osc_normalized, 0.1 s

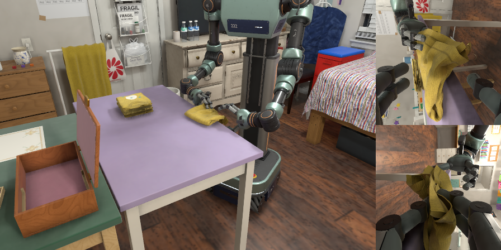R 435 -44 19, 43 88 -21, 7 20 98, 2, tips 0 -13 147, 12 6 148, -12 7 148. L 490 75 16, -16 -95 -26, 9 25 -96, 78, tips 0 48 146, 12 -47 147, -12 -47 147. Base. Camera 1488 595 563, -72 -52 -46, -58 82 -3

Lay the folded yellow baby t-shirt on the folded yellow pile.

[0.000, 0.000, 0.000, 0.000, 0.000, 0.000, 1.00, 0.000, 0.000, 0.000, 0.000, 0.000, 0.000, 0.000, 0.000, 0.000, -0.009, -0.032, -0.005, 0.000, 0.000, 0.000, -0.25, 0.000, 0.000, 0.000, 0.000, 0.000, 0.000, 0.000, 0.000, 0.000, 0.000, 0.000, 0.000]
